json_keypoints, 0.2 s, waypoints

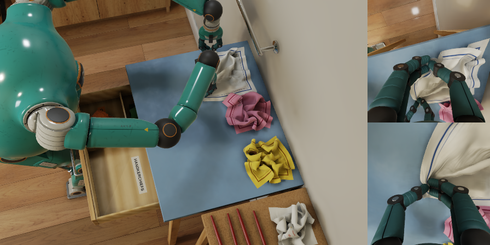R 595 -77 774, 0 1 -100, 99 15 0, 0, tips 0 -8 142, 12 7 144, -12 7 144. L 672 90 806, 6 -2 -100, 95 -29 6, 0, tips 0 7 147, 12 -5 147, -12 -5 148. Base. Camera 260 -766 2180, 15 38 -91, 96 -27 5
{"right": {"points": [595.4, -77.5, 894.4, 585.1, -78.1, 774.5, 604.9, -75.1, 774.4], "thumb": [0.0, -8.4, 142.2], "index": [11.5, 7.3, 144.1], "middle": [-11.5, 7.3, 143.9]}, "left": {"points": [664.8, 93.2, 925.9, 681.5, 87.4, 806.8, 662.4, 93.2, 805.5], "thumb": [0.0, 7.3, 146.5], "index": [11.5, -4.8, 147.0], "middle": [-11.5, -5.3, 147.6]}, "base": [0.0, 0.0, 0.000]}

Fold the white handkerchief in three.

{"right": {"points": [595.6, -77.3, 894.3, 585.3, -77.9, 774.4, 605.1, -74.9, 774.3], "thumb": [0.0, -6.2, 142.3], "index": [11.5, 5.5, 144.1], "middle": [-11.5, 5.2, 143.9]}, "left": {"points": [665.1, 92.9, 925.9, 681.8, 87.2, 806.7, 662.7, 92.9, 805.5], "thumb": [0.0, -5.5, 140.8], "index": [11.5, 3.9, 143.4], "middle": [-11.5, 4.2, 142.8]}}
